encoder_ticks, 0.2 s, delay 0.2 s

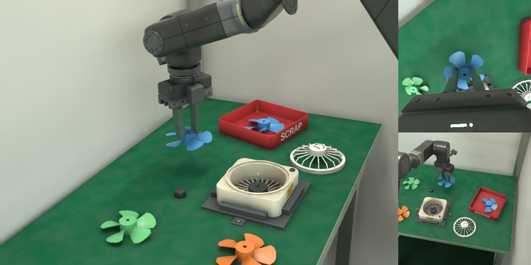R joints 4 56 54 0 70 20, 709 -110 107, 1 0 -100, -40 -92 0, 31. Torso joints 438. Camera 189 752 584, 45 -78 -43, -88 -47 -5
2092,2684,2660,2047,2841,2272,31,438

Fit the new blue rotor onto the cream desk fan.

2079,2562,2905,2046,2724,2278,21,438
